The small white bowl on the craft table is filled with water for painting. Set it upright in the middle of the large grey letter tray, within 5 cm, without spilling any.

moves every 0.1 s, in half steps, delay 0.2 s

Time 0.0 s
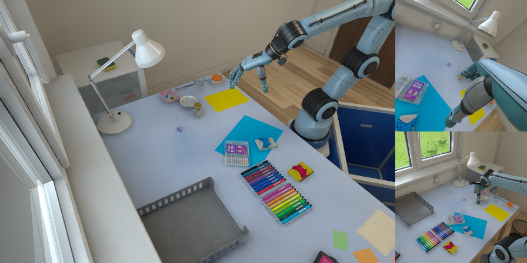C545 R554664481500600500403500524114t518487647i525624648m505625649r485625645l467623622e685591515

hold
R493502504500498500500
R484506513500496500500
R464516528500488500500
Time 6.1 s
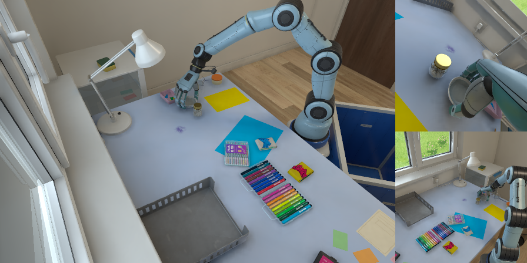C545 R489722531500600500431500428076t518509648i525602649m505604649r485599645l467601630e590605522

Rt500513500
hold
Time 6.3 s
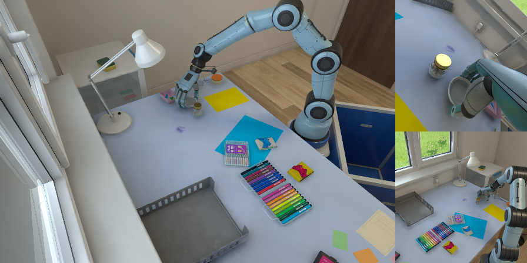C545 R489722531500600500431500428075t518509648i525601649m505603649r485598645l467599630e590605522

hold
hold
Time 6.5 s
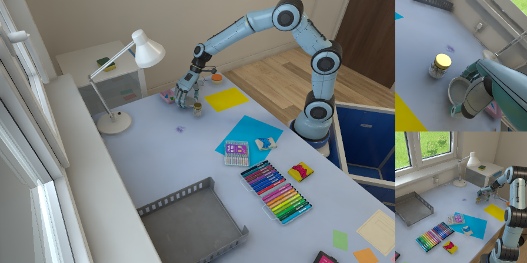C545 R489722531500600500431500428075t518509648i525601649m505603649r485597645l467599630e590605522

hold
R500492500
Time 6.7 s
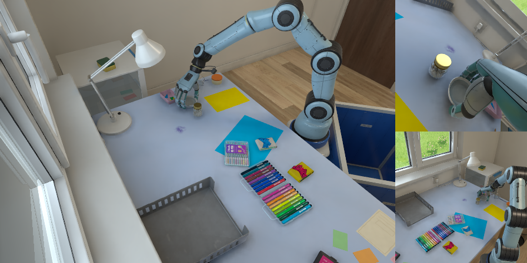C545 R489722531500600500431500428075t518509648i525601649m505603649r485597645l467599630e590605522

R500480500
R500460500
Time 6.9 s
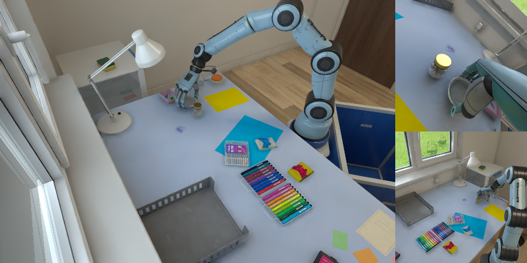C545 R489722531500600500431500428075t518509648i525601649m505603649r485597645l467599630e590605522

R500442500
R500420500
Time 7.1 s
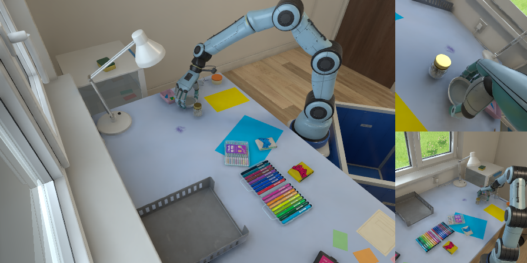C545 R489721531500600500431500428075t518509648i525601649m505603649r485597645l467599630e591605522

R500406500
R500402500
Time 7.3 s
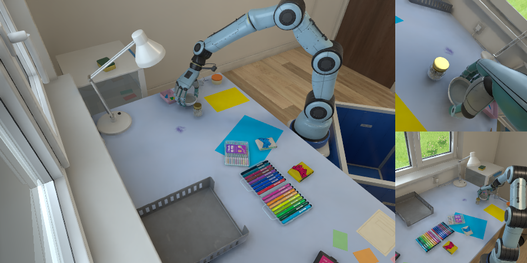C545 R489718531500600500431500428075t518509648i525601649m505603649r485597645l467599630e592603522

R502414499
R500436500
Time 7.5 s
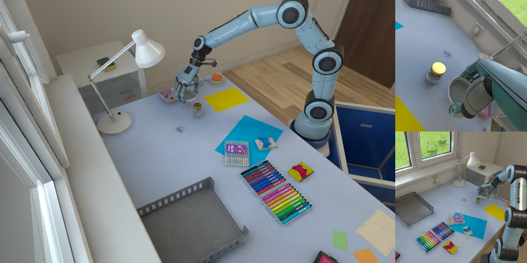C545 R489710531500600500431500428075t518509648i525601649m505603649r485597645l467599630e595601521

R500456500
R500474500
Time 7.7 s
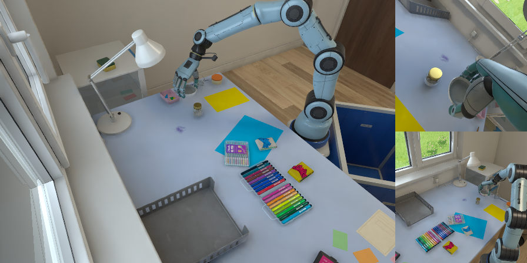C545 R489703531500600500431500428075t518509648i525601649m505603649r485597645l467599630e598599519

hold
hold
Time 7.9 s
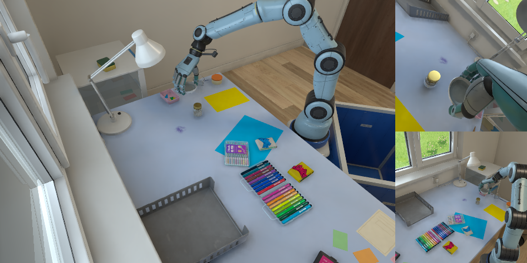C545 R489698531500600500431500428075t518509648i525601649m505603649r485597645l467599630e599598519

hold
hold
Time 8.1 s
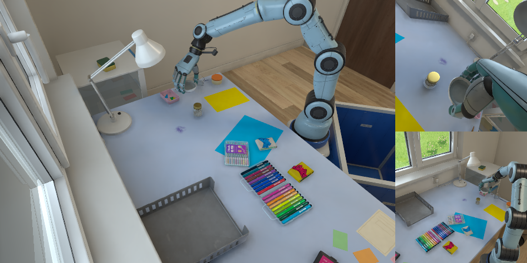C545 R489697531500600500431500428075t518509648i525601649m505603649r485597645l467599630e599598519

hold
R500498493
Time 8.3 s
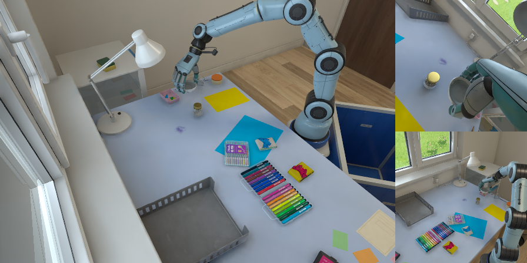C545 R489697531500600500431500428075t518509648i525601649m505603649r485597645l467599630e599598519

R500498481
R501498461
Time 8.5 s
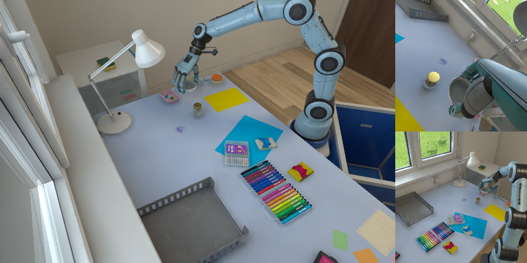C545 R489697531500600500431500428075t518509648i525601649m505603649r485597645l467599630e599598519

R501500440
R502500415
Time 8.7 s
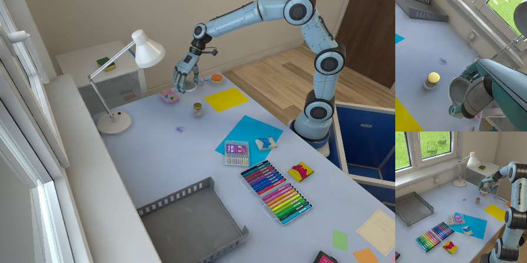C545 R489697530500600500431500428075t518509648i525601649m505603649r485597645l467599630e599597518

R502500394
R503498376
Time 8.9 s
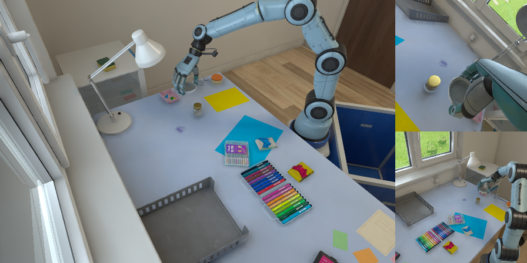C545 R489697526500600500431500428075t518509648i525601649m505603649r485597645l467599630e600597517

R502496365
R502500360i499493500m500495500r501497499
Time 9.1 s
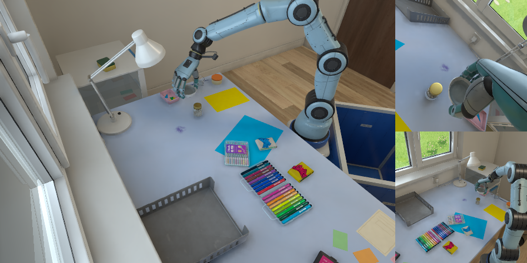C545 R489698518500600500431500428075t518509648i525601649m505603649r485597645l467599630e601596514

R503498357
R503500357
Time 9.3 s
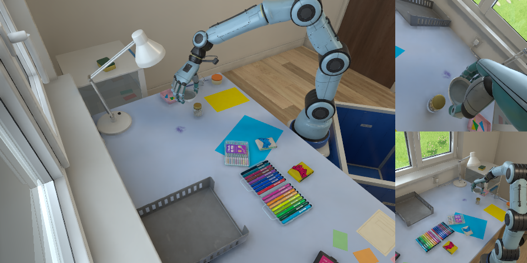C545 R489697505500600501431501428075t518509648i525601649m505603649r485597645l467599630e604595508

R503500357
R503498357
